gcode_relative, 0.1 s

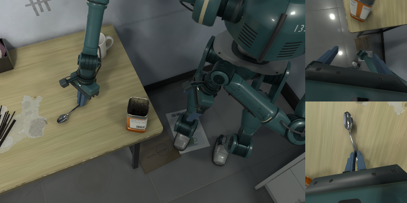R 379 -553 23, 30 -11 -95, -35 -94 0, 8. L 285 -160 129, 12 -30 -95, -92 -39 0, 104. Camera 847 -150 1054, -49 -12 -86, -36 93 7

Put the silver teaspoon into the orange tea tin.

T1 G91 G1 X-1.4 Y3.2 Z10.0 A1.1 B0.3 C-1.2 S0.0
